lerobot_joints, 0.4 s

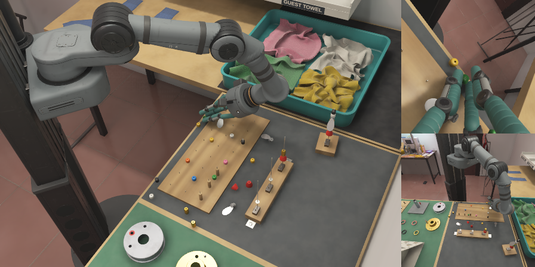R joints 19 -6 99 54 -7 92 -105, 432 2 830, -62 49 -62, -48 39 79, 16. Torso joints 905. Base. Camera 185 -996 1908, 14 64 -75, 95 -31 -9
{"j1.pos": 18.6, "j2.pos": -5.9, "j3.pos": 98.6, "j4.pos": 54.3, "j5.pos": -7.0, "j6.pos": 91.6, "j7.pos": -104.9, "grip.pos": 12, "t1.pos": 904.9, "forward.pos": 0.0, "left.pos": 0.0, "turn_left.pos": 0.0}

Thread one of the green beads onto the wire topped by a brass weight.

{"j1.pos": 26.7, "j2.pos": -13.8, "j3.pos": 74.5, "j4.pos": 86.3, "j5.pos": 5.0, "j6.pos": 62.6, "j7.pos": -88.1, "grip.pos": 8, "t1.pos": 905.1, "forward.pos": 0.0, "left.pos": 0.0, "turn_left.pos": 0.0}
